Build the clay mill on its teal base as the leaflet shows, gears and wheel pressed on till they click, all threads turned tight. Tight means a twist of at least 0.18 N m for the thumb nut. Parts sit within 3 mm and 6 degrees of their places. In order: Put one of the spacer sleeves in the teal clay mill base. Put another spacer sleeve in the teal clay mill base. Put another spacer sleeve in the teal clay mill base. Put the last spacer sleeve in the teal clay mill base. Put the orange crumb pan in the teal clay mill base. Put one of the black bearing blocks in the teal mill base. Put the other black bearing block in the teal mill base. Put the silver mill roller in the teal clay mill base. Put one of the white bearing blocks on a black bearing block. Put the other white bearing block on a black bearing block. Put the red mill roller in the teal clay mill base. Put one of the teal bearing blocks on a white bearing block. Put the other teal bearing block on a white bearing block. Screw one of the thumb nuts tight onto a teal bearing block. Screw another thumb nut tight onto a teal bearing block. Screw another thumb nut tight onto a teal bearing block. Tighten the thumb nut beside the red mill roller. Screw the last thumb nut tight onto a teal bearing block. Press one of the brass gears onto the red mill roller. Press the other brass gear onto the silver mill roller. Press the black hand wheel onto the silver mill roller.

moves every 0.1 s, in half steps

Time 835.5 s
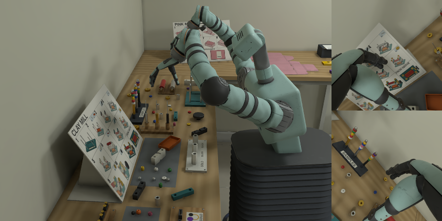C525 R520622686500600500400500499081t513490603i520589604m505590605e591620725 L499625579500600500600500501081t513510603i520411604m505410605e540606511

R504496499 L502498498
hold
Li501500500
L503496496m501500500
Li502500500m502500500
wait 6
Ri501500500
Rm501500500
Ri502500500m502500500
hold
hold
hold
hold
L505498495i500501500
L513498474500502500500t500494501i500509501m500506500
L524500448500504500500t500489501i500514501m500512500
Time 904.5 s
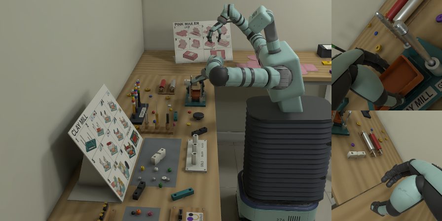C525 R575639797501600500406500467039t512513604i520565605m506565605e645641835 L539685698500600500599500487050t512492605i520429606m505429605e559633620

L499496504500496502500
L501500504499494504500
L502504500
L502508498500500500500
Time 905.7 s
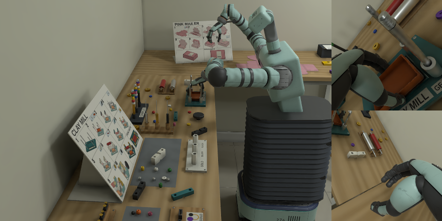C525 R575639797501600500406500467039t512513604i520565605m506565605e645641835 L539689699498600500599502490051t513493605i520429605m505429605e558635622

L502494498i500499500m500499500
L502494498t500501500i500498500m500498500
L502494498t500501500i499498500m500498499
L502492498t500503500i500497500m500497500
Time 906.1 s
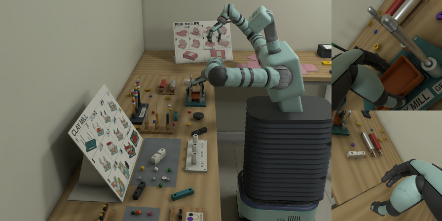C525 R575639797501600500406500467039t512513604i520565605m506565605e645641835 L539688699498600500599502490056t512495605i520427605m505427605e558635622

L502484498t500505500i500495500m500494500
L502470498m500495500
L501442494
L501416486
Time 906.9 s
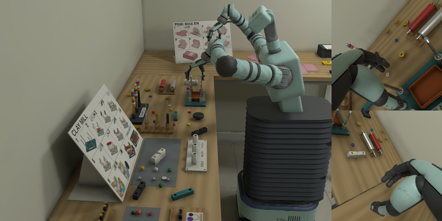C525 R575639797501600499406500467039t512513604i520565605m506565605e645641835 L537659689498600500599502490066t512500605i520422605m505421605e565620613

L492432421
L492444413
L489456404500502500500
L488468400500504500500
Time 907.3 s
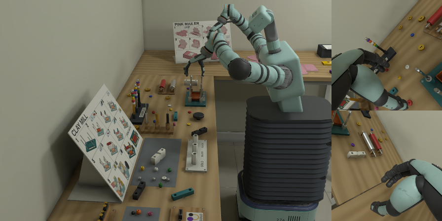C525 R575639797501600499406500467039t512513604i520565605m506565605e646641835 L535648670498600501599502488066t512500605i520422605m505421605e576618597

L489480398498506500500
L489488396498506500500
L489498396500506500500
L489506398500508498500
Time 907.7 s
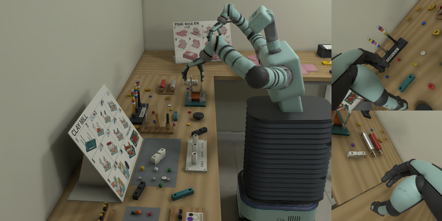C525 R575639797501600499406500467039t512513604i520565605m506565605e646641835 L532647647499600501599501483066t512500605i520422605m505421605e591622582

L489512398498508498500
L488520400498508500500
L488526402498508500500
L487532404498508500500
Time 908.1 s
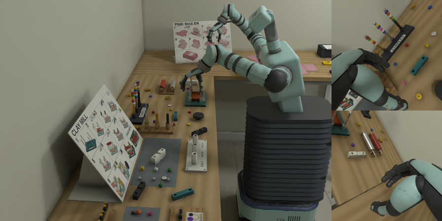C525 R575639797501600500406500467039t512513604i520565605m506565605e646641835 L529652625500600500597500477066t512500605i520422605m505421605e607623574

L489540406500510500500
L490542411500508500500
L493538428498506500500
L495530448
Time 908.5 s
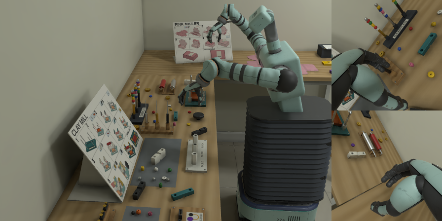C525 R575639797501600500406500467039t512513604i520565605m506565605e646641835 L527662608500600500596500472066t512500605i520422605m505421605e616622572

L499516473
hold
hold
hold
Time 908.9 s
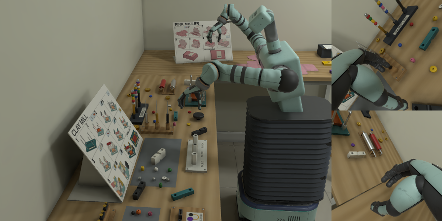C525 R575639797501600500406500467039t512513604i520565605m506565605e645641835 L526663606500600500596500472066t512500605i520422605m505421605e617622572

hold
hold
L502498500
L502498502
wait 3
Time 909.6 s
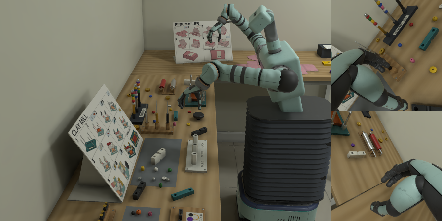C525 R575639797501600500406500467039t512513604i520565605m506565605e645641835 L526663606500600500596500472066t512500605i520422605m505421605e617622572

B501502500
B503508500
B506516500
B510525500
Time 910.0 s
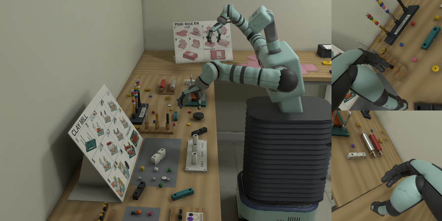C525 R574639794500600499406500467039t512513604i520565605m506565605e644641831 L525662604500600499596500472066t512500605i520422605m505421605e615622568

B513533500
B516540500
B519547500
B521553501
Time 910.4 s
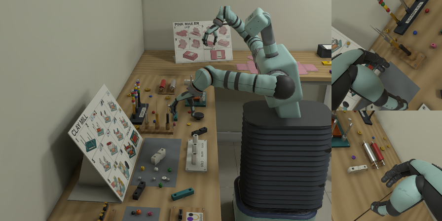C525 R565639777500600499406500467039t512513604i520565605m506565605e635640815 L516663587500600499596500472066t512500605i520422605m505421605e607622552

B522557501
B523560500
B525562500
B525563500
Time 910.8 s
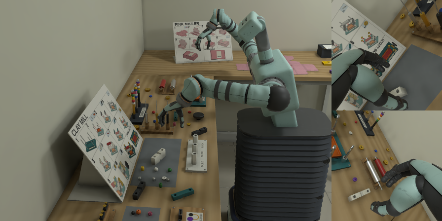C525 R552639752500600500406500467039t512513604i520565605m506565605e622641790 L504663561500600500596500472066t512500605i520422605m505421605e594622527

B525563500
B525562500
L504496501 B524560501
B522556501
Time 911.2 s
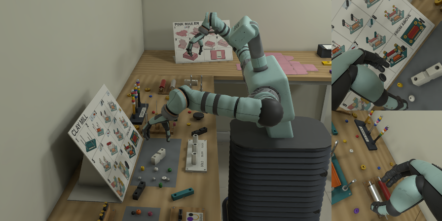C525 R538639725501600500406500467039t512513604i520565605m506565605e609641764 L490663535500600500596500472066t512500605i520422605m505421605e581622501

B520551500
B518545500
B515538500
B512531500
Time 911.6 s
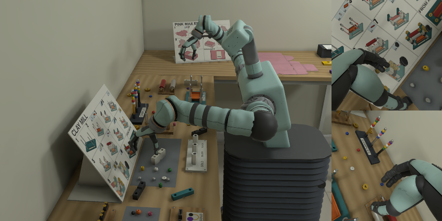C525 R528639705501600500406501466039t512513604i520565605m506565605e599641745 L480664515500600500596500472066t512500605i520422605m505421605e571622481

B509523500
B506515500
hold
hold
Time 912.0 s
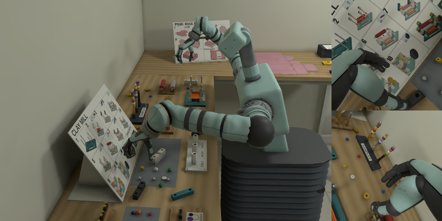C525 R525639699501600500406501467039t512513604i520565605m506565605e596641738 L477664508500600500596500472066t512500605i520422605m505421605e568622475

hold
hold
hold
hold
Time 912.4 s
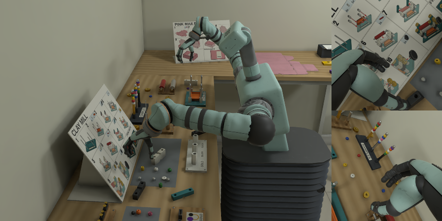C525 R525639700501600500406500467039t512513604i520565605m506565605e596641738 L477663509500600499596500472066t512500605i520422605m505421605e568622475

hold
hold
hold
L499518486500502500500
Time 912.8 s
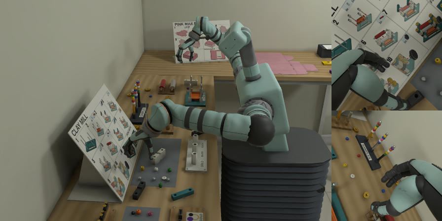C525 R525639699501600500406500467039t512513604i520565605m506565605e596641738 L477663509500600500596500472066t512500605i520422605m505421605e568622475

L492542468
L490562453502502500500
L494574446
L498570459
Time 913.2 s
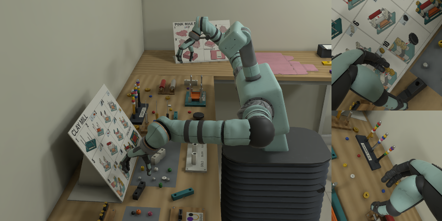C525 R525639699501600500406500467039t512513604i520565605m506565605e596641738 L475676500501600501596500471066t512500605i520422605m505421605e568623474

L500556480
L501530492
hold
hold
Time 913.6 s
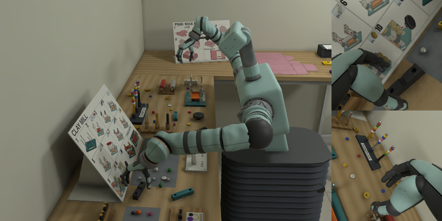C525 R525639699501600500406500467039t512513604i520565605m506565605e596641738 L475685497500600500596500471066t512500605i520422605m505421605e567624474

hold
hold
L502502502t500499500i500503500m500503500
L501506504t500493500i500508500m500508500
L503506505t500490500i500512500m500512500
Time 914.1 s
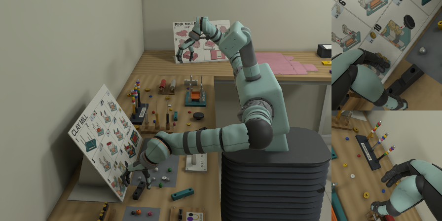C525 R525639699501600500406500467039t512513604i520565605m506565605e596641738 L475685497500600500596500471061t512498605i520425605m505424605e566625474

L503506505t500490500i500512500m500512500
L503506505t500491500i500512500m500512500
L503506505498500502500t500491500i500505500m500505500
L503506505t500491500i500505500m500505500
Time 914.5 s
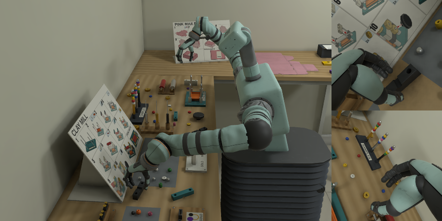C525 R525639699501600500406500467039t512513604i520565605m506565605e596641738 L475687498500600500596500471035t513487605i520439605m505438605e566625474

L503508505t500496499i500504499m500504499
L503508505t500499500i500502500m500502500
L503508505t500497499i500502500m500501500
L504512503t501487497i500505499m500505499
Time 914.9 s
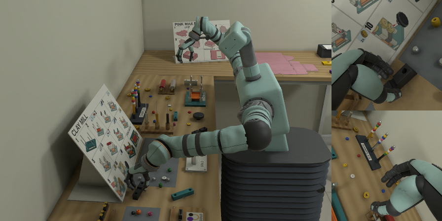C525 R525639699501600500406500467039t512513604i520565605m506565605e596641738 L475690499500600499596500471028t513482605i520442605m505441605e566625474

L502516500t500499500i500499500m501500500
L502510500m500499500
L502502500
hold
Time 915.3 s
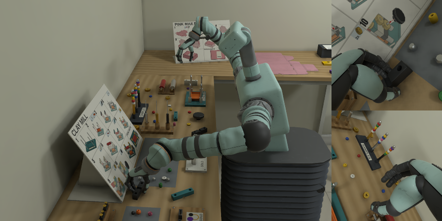C525 R525639699501600500406500467039t512513604i520565605m506565605e596641738 L475693500500600499596500471026t512480604i520441605m505441605e565626474

hold
Lt500497500i500502500m500502500
Lt500495500i500505500m500504500
Lt500495500m500504500
Lt500495500i500505500m500504500
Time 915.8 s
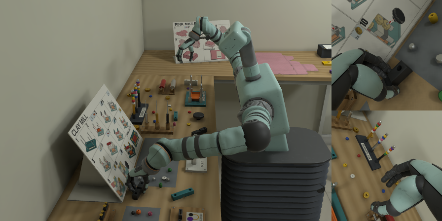C525 R525639699501600500406500467039t512513604i520565605m506565605e596641738 L475693500500600499596500471018t513476604i520445605m505445605e565626474

Lt500496500i500505500m500504500
Lt500496500i500505500m500504500
Lt500499500i500501500m501500500
Lt501488496i499505498m500504498
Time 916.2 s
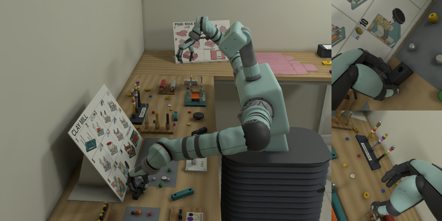C525 R525639699501600500406500467039t512513604i520565605m506565605e596641738 L475693500500600499596500471016t512475605i520447606m506447605e565626474

Lt503477491i498510496m499509496
Lt504471487i498514495m499513494
Lt503473488i498514495
Li498515494m499514494
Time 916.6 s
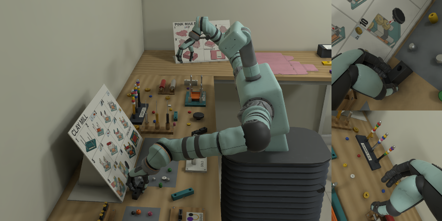C525 R525639699501600500406500467039t512513604i520565605m506565605e596641738 L475693500500600499596500471012t513472604i520448605m506447605e565626474

hold
hold
L502484500
L504466501t504472487
L508442510
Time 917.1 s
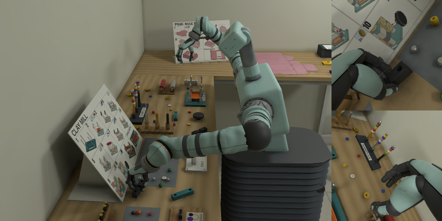C525 R525639699501600500406500467039t512513604i520565605m506565605e596641738 L475689500500600499596500471012t512473604i520448605m505448605e566625474

L516424521500504500500
L526422537500518500500
L534430549500528500500
L535442562500534500500
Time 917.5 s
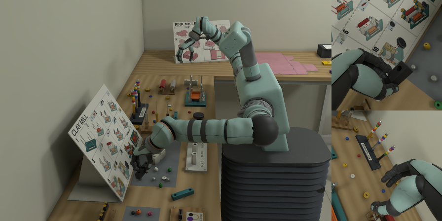C525 R525639699501600500406500467039t512513604i520565605m506565605e596641738 L480674507499600499592500460012t512472604i520448605m505448605e571621475

L538452568500536498500
L539460572502534498500
L537464574502534498500
L531472565500528500500
